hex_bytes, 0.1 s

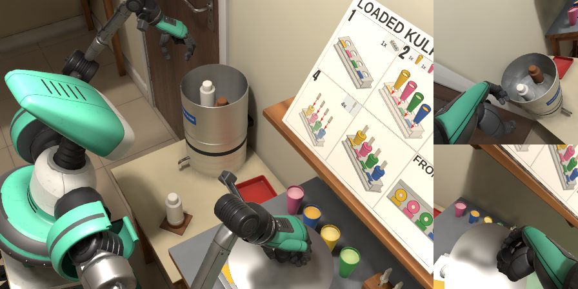R 115 863 518, 0 100 0, 95 0 32, 25, tips 15 26 124, 22 65 125, 4 67 126, -12 61 122, -28 63 109. L -140 908 1243, -1 100 0, -100 -1 -7, 42, tips 15 -18 124, 24 -75 125, 7 -75 125, -10 -40 66, -22 -39 60. Base. Camera 1887, -1 73 69, 100 2 0

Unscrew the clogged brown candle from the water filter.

800800800800800800E568057CE81B7F881F80B80080080080080080080080080084E7B67FA7FE7FF8AB8EB800800800800800800800800800800800800800800800800800800
